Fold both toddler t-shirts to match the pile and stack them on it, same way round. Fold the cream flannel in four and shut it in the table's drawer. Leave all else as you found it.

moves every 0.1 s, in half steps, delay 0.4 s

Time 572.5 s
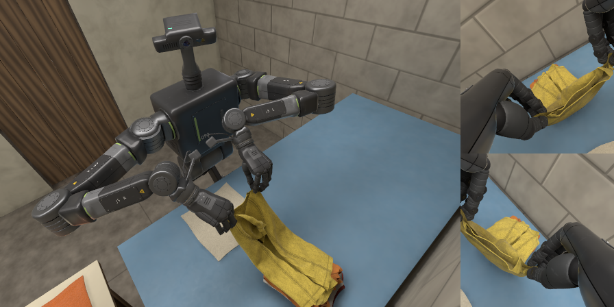C543 R485658349520598506589484457000t514539626i520553626m504552626r487547622l473549609e377632345 L506659377499598480436515575000t515463625i519448626m504447625r487453622l472451609e564616434

R500502504
R500498502
hold
hold
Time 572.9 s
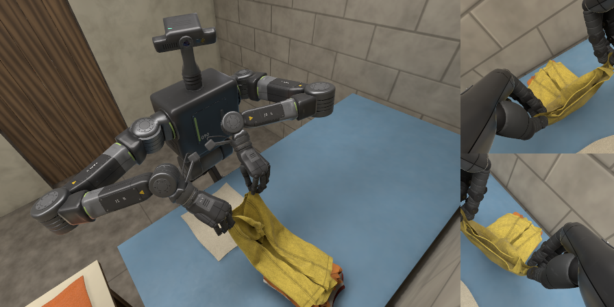C543 R483661350519598506589485457000t514539626i520553626m504552626r487547622l473549609e376632346 L505662378498598481436514576000t515463625i519448626m504447625r487453622l472451609e564618433

hold
hold
R502498500 L502498500
hold
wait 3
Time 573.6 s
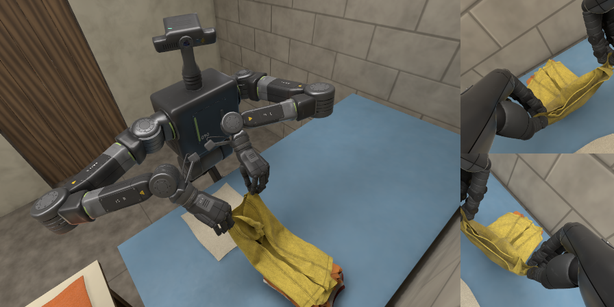C543 R483662350519598506589485457000t514539626i520553626m504552626r487547622l473549609e376632346 L504662378498598480436514576000t515463625i519448626m504447625r487453622l472451609e564618433

hold
R508498500500500502500 L506498500
R512496496 L512496496502502502500
R518494491502500504500 L518496491
R520494489502500504500 L520494489502500504500
R522494487502500504500 L522494487504500504500
R522494487502500506500 L522494487e508494512
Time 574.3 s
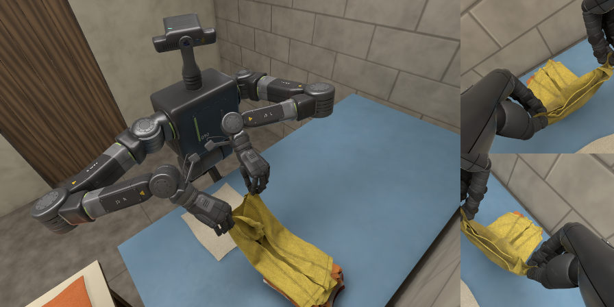C543 R484662350518598506589486457000t514539626i520553626m504552626r487547622l473549609e377632345 L505662377498598481436514576000t515463625i519448626m504447625r487453622l472451609e565618434

R524492485502500506500 L524494485504500502500
R526494485502502506500 L526494485504500504500
R525494483502502506500 L527496483504500504500
R527494483502500506500 L527496483504500504500
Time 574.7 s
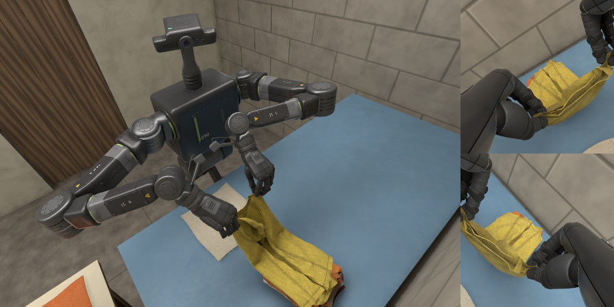C543 R488661347516598508590489457000t514539626i520553626m504552626r487547622l473549609e383633342 L509662375496598483436510576000t515463625i519448626m504447625r487453622l472451609e567618436

R529494483502500506500 L529496483504500504500
R529498481502500506500 L529496481504500506500
R531498481502500506500 L531498481504500506500
R533498479502500506500 L533498479504500504500
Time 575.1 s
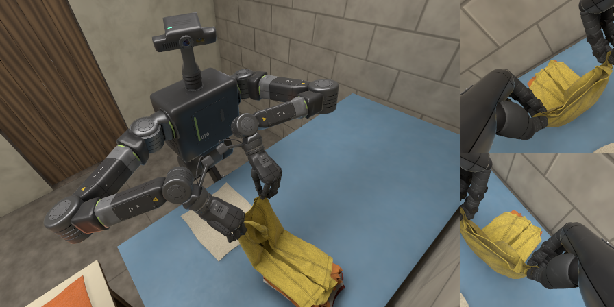C543 R492660343512599510590494456000t514539626i520553626m504552626r487547622l473549609e390633339 L514661371494599486436507577000t515463625i519448626m504447625r487453622l472451609e569618439

R535498479502500506500 L535498479504500504500
R535498477502500506500e540494489 L535498477504500504500
R535500477502500506500 L535500477504500504500e502498504
R535500477502500506500 L535500477504500504500
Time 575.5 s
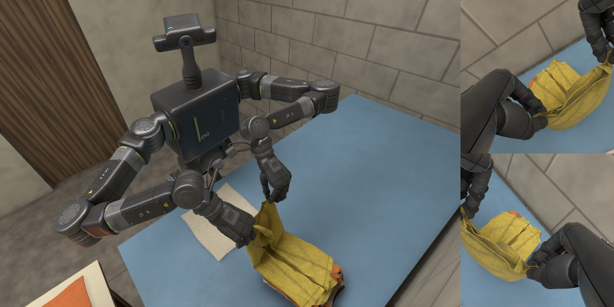C543 R498660339507599512590499456000t514539626i520553626m504551626r487547622l473549609e398634336 L519661367490599490436502577000t515463625i519448626m504447625r487453622l472451609e570619441

R535500477502500506500 L535498477504500504500
R535502479502500506500 L535504477506500506500
R535502477 L535502477
R535504477500502504500 L535504477504500504500
